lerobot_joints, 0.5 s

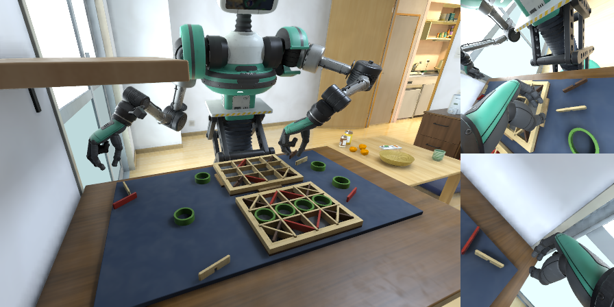R joints -13 12 35 134 -5 -90 41, 311 -505 75, 3 -7 -100, 38 -92 8, 19, tips 15 30 124, 24 64 125, 6 64 126, -10 40 66, -21 40 59. L joints 74 49 -82 107 109 -78 -82, 361 98 74, 0 -1 -100, 69 72 -1, 19, tips 15 -30 125, 24 -64 126, 6 -64 125, -10 -40 66, -22 -39 59. Torso joints 233. Base. Camera 1014 -281 384, -89 21 -40, 23 97 -1
{"right_j1.pos": -12.9, "right_j2.pos": 12.1, "right_j3.pos": 35.2, "right_j4.pos": 133.8, "right_j5.pos": -5.3, "right_j6.pos": -90.2, "right_j7.pos": 41.3, "right_grip.pos": 20, "right_thumb_x.pos": 14.7, "right_thumb_y.pos": 30.3, "right_thumb_z.pos": 124.0, "right_index_x.pos": 23.5, "right_index_y.pos": 63.8, "right_index_z.pos": 125.2, "right_middle_x.pos": 6.0, "right_middle_y.pos": 64.3, "right_middle_z.pos": 125.5, "right_ring_x.pos": -10.3, "right_ring_y.pos": 39.9, "right_ring_z.pos": 65.9, "right_little_x.pos": -21.2, "right_little_y.pos": 39.5, "right_little_z.pos": 59.1, "left_j1.pos": 73.8, "left_j2.pos": 49.2, "left_j3.pos": -81.9, "left_j4.pos": 106.8, "left_j5.pos": 109.2, "left_j6.pos": -77.6, "left_j7.pos": -82.4, "left_grip.pos": 20, "left_thumb_x.pos": 14.8, "left_thumb_y.pos": -30.0, "left_thumb_z.pos": 124.6, "left_index_x.pos": 24.2, "left_index_y.pos": -64.1, "left_index_z.pos": 125.6, "left_middle_x.pos": 6.4, "left_middle_y.pos": -64.5, "left_middle_z.pos": 125.5, "left_ring_x.pos": -9.6, "left_ring_y.pos": -40.5, "left_ring_z.pos": 65.9, "left_little_x.pos": -21.7, "left_little_y.pos": -39.0, "left_little_z.pos": 59.1, "t1.pos": 233.5, "forward.pos": 0.0, "left.pos": 0.0, "turn_left.pos": 0.0}

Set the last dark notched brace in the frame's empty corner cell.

{"right_j1.pos": -12.8, "right_j2.pos": 12.2, "right_j3.pos": 35.3, "right_j4.pos": 133.9, "right_j5.pos": -5.3, "right_j6.pos": -90.4, "right_j7.pos": 41.2, "right_grip.pos": 20, "right_thumb_x.pos": 14.8, "right_thumb_y.pos": 30.0, "right_thumb_z.pos": 124.0, "right_index_x.pos": 23.3, "right_index_y.pos": 63.8, "right_index_z.pos": 125.2, "right_middle_x.pos": 5.9, "right_middle_y.pos": 64.5, "right_middle_z.pos": 124.7, "right_ring_x.pos": -10.4, "right_ring_y.pos": 39.8, "right_ring_z.pos": 65.8, "right_little_x.pos": -20.9, "right_little_y.pos": 39.5, "right_little_z.pos": 59.1, "left_j1.pos": 68.4, "left_j2.pos": 64.3, "left_j3.pos": -83.7, "left_j4.pos": 119.9, "left_j5.pos": 113.5, "left_j6.pos": -77.2, "left_j7.pos": -92.5, "left_grip.pos": 20, "left_thumb_x.pos": 14.9, "left_thumb_y.pos": -29.4, "left_thumb_z.pos": 124.9, "left_index_x.pos": 24.2, "left_index_y.pos": -64.0, "left_index_z.pos": 125.6, "left_middle_x.pos": 6.3, "left_middle_y.pos": -63.5, "left_middle_z.pos": 125.5, "left_ring_x.pos": -9.6, "left_ring_y.pos": -40.5, "left_ring_z.pos": 65.5, "left_little_x.pos": -21.4, "left_little_y.pos": -39.0, "left_little_z.pos": 58.5, "t1.pos": 232.4, "forward.pos": 0.0, "left.pos": 0.0, "turn_left.pos": 0.0}
